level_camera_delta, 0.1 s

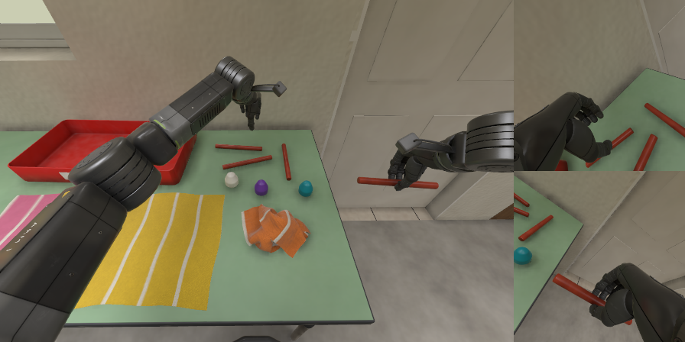R 334 372 333, 0 100 0, 15 0 99, 13, tips 14 31 125, 22 58 125, 4 60 125, -12 61 121, -28 57 109. L -11 371 593, 2 99 10, -20 10 -97, 41, tips 15 -19 124, 21 -75 125, 4 -75 125, -12 -76 122, -28 -78 110. Base. Head 0 38. Camera 515, 0 71 70, 100 0 0

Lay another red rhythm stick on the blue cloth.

R500500500500500500487t502520494i499486494m500497498r500497499l500500500 L474523514500494500500t500500500i500501500m500500500r500500500l500499500 B500500500
